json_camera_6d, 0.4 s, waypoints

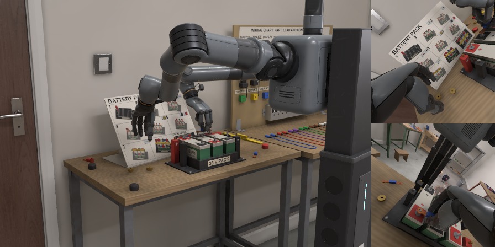R 80 18 1791, 7 97 25, 58 17 -80, 9, tips 16 32 124, 24 57 125, 6 58 125, -14 43 57. L -145 42 1581, -1 98 22, 37 20 -90, 56, tips 17 -10 124, 27 -83 125, 6 -83 125, -16 -83 121. Base. Camera 538, 0 -98 -22
{"right": {"position": [0.080, 0.018, 1.791], "rotation": [0.814, -0.200, 0.546, 0.577, 0.170, -0.799], "gripper": 0.009, "thumb": [0.016, 0.032, 0.124], "index": [0.024, 0.057, 0.125], "middle": [0.006, 0.058, 0.125], "ring": [-0.014, 0.043, 0.057]}, "left": {"position": [-0.145, 0.042, 1.581], "rotation": [0.927, -0.077, 0.367, 0.375, 0.204, -0.904], "gripper": 0.056, "thumb": [0.017, -0.010, 0.124], "index": [0.027, -0.083, 0.125], "middle": [0.006, -0.083, 0.125], "ring": [-0.016, -0.083, 0.121]}, "base": [0.000, 0.000, 0.000]}

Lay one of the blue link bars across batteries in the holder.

{"right": {"position": [0.081, 0.027, 1.793], "rotation": [0.814, -0.199, 0.546, 0.577, 0.171, -0.799], "gripper": 0.000, "thumb": [0.020, 0.052, 0.117], "index": [0.023, 0.044, 0.119], "middle": [0.006, 0.052, 0.122], "ring": [-0.013, 0.043, 0.057]}, "left": {"position": [-0.145, 0.042, 1.581], "rotation": [0.927, -0.077, 0.367, 0.375, 0.204, -0.904], "gripper": 0.056, "thumb": [0.017, -0.010, 0.124], "index": [0.027, -0.083, 0.125], "middle": [0.006, -0.083, 0.125], "ring": [-0.016, -0.083, 0.121]}, "base": [0.000, 0.000, 0.000]}
